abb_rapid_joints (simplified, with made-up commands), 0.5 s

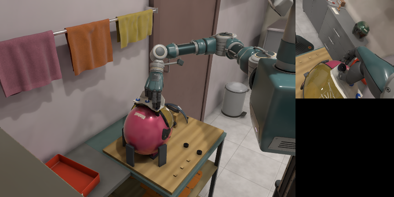R joints 79 76 -84 102 121 -72 -73, 441 -272 1088, 1 0 -100, -2 100 0, 31, tips 15 24 124, 24 70 125, 6 70 125, -10 41 61, -22 40 55. Torso joints 825. Base. Camera 308 642 1639, 17 -85 -50, -98 -19 0
MoveAbsJ [79.2,76.3,-84.2,101.9,121.2,-72.1,-72.6], v10, fine, tool0;
g_MoveTo 30.9;
Set_thumb [14.8,23.9,123.8];
Set_index [23.6,70.1,125.4];
Set_middle [6.0,69.6,125.4];
Set_ring [-10.1,41.1,60.7];
Set_little [-21.6,39.7,55.4];
Set_torso [825.4];
Set_base [0.0,0.0,0.0];

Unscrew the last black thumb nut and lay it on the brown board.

MoveAbsJ [76.2,88.4,-84.1,122.7,87.1,-46.2,-3.0], v200, fine, tool0;
g_MoveTo 32.4;
Set_thumb [14.8,22.9,124.8];
Set_index [23.5,70.2,125.3];
Set_middle [6.0,69.5,125.3];
Set_ring [-9.9,41.4,64.8];
Set_little [-20.9,39.6,59.1];
Set_base [-0.1,0.0,0.0];
